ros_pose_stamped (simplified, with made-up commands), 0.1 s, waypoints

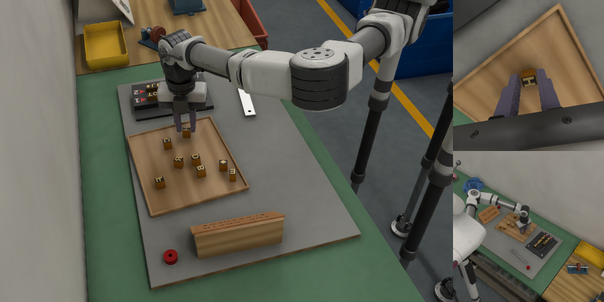R 712 -85 47, 0 -1 -100, -95 31 -1, 24. Base. Camera 822 780 772, -17 -71 -68, -96 26 -3
pose: {position: {x: 0.7122, y: -0.0850, z: 0.0474}, orientation: {x: 0.586, y: -0.810, z: 0.005, w: 0.002}}
gripper: {position: 0.0242}
base: {forward: 0.0000, left: 0.0000, turn_left: 0.000}

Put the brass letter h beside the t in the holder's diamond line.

pose: {position: {x: 0.7122, y: -0.0851, z: 0.0434}, orientation: {x: 0.581, y: -0.814, z: 0.006, w: 0.000}}
gripper: {position: 0.0256}
base: {forward: -0.0006, left: -0.0004, turn_left: 0.000}
